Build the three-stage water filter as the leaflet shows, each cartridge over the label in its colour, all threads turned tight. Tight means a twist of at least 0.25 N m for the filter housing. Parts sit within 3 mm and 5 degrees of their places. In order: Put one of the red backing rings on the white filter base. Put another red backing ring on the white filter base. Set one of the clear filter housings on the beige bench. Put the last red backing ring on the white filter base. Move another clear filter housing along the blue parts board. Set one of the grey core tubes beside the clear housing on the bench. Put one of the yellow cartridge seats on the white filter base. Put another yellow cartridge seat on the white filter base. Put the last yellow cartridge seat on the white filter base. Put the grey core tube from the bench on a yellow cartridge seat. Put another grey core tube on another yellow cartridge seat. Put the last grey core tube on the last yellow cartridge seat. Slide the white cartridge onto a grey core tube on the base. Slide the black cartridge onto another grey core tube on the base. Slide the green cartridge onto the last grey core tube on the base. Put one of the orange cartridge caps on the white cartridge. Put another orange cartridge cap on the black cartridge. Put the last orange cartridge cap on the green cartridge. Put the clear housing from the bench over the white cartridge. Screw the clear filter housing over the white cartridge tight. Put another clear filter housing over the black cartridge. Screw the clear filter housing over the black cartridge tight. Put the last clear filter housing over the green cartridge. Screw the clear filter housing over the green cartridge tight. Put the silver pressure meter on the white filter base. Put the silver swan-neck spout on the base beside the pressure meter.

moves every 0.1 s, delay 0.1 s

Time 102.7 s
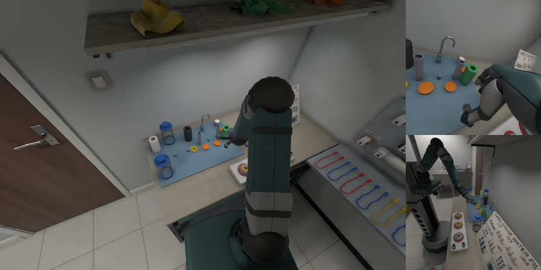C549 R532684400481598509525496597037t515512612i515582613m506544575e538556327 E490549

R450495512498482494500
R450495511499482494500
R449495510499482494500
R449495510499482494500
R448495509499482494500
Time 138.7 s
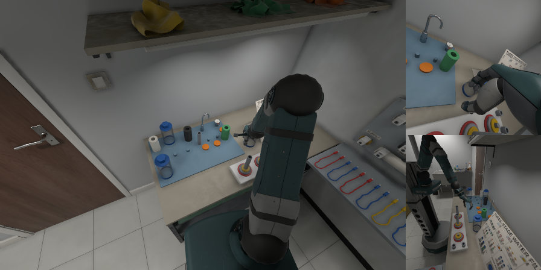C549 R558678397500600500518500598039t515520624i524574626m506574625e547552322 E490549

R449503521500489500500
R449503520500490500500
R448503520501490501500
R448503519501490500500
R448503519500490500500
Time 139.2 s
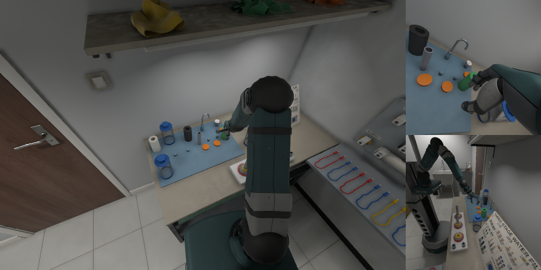C549 R532680408500600500498500600039t515520624i524574626m506574625e536557328 E490549

R449503518500491500500
R448503517500491501500
R449503517501491501500
R453505515501492500500
R459507512500493500500
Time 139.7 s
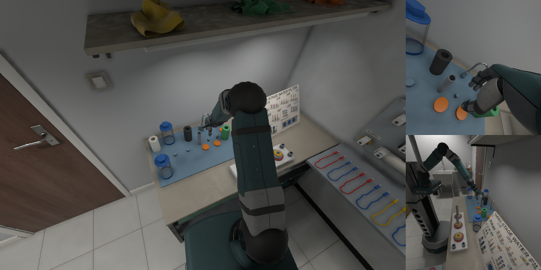C549 R506682418500600500481500598039t515520624i524574626m506574625e525564333 E490549

R471508508
R484508504501498501500
R493505501
hold
hold
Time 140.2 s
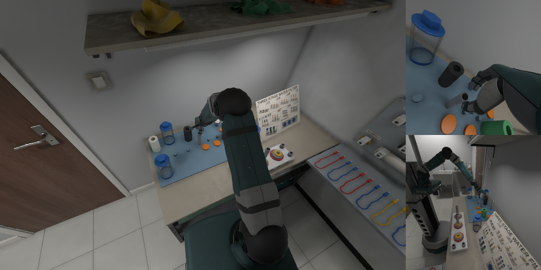C549 R496685421500600500476500597039t515520624i524574626m506574625e521568335 E490549

hold
R500500500
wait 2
R500504500
R500509500
R500513500
R500514501
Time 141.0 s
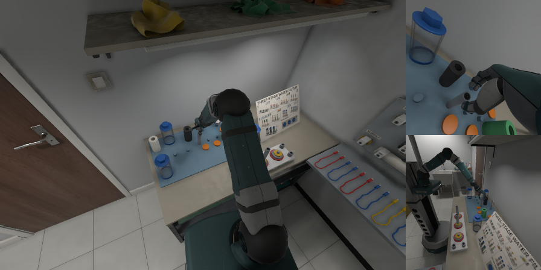C549 R496688421500600500476500597039t515520624i524574626m506574625e521570337 E490549

R500514500
R500513500
R500509500
R500506500
hold
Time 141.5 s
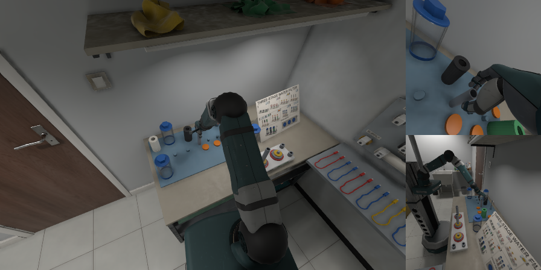C549 R496694421500600500476500597039t515520624i524574626m506574625e520574339 E490549

hold
hold
Rt500505500i500494500m500496500
hold
Rt500505500i500494500m500496500
Rt500504500i500494500m500496500
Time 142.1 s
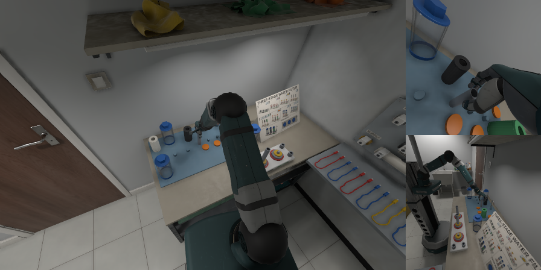C549 R495694421500600500476500597030t515524624i524568626m506570625e520574339 E490549

Rt500504500i500494500m500496500
Rt500504500i500494500m500496500
Rt500504500i500494499m500496500
Rt500505500i500493499m500496500
Rt500499500i500499500m500496501
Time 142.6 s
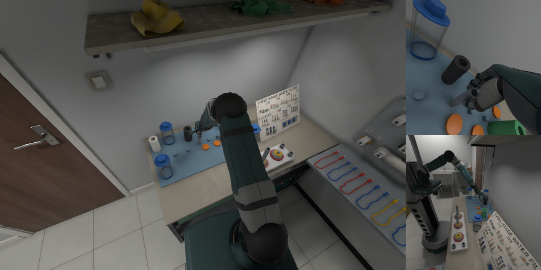C549 R496694421500600500476500597020t515528625i524561626m506565625e520574339 E490549

Rm500496501
Rm500495500
Rt501503499i499498499m500499499
Rt501510498i499495498m500498498
Rt501516496i499493498m500496498
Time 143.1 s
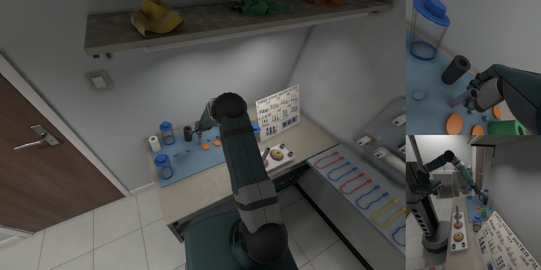C549 R496694421500600500476500597019t515527624i524561625m506562625e520574339 E490549

Rt501516496i499492498m500494498
Rt501512497i499493498m500495498
hold
hold
R500483500
